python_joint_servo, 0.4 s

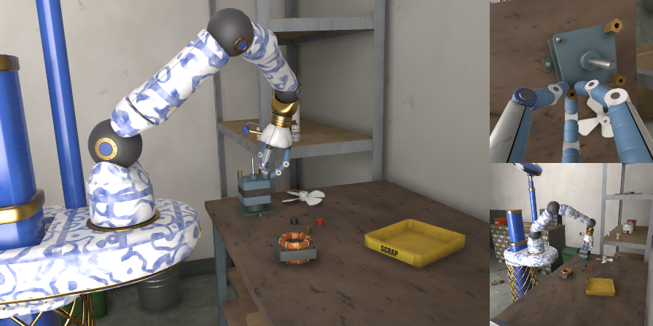R joints 19 46 57 98 -25 61 -5, 460 214 120, -21 19 -96, 66 75 1, 8, tips 0 -12 146, 11 7 147, -10 6 146. Torso joints 514. Base. Camera 118 -959 420, 22 95 -21, 97 -24 -5
arm.servo_j([0.332, 0.806, 0.999, 1.705, -0.435, 1.066, -0.095])
arm.gripper.move(0.008)
arm.move_thumb(0.000, -0.012, 0.146)
arm.move_index(0.011, 0.007, 0.147)
arm.move_middle(-0.010, 0.006, 0.146)
torso.move(0.514)
base.move(0.000, 0.000, 0.000)

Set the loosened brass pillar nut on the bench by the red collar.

arm.servo_j([0.432, 0.945, 1.211, 1.710, -0.645, 1.147, -0.853])
arm.gripper.move(0.000)
arm.move_thumb(0.000, -0.001, 0.141)
arm.move_index(-0.002, -0.003, 0.138)
arm.move_middle(0.002, -0.001, 0.139)
torso.move(0.512)
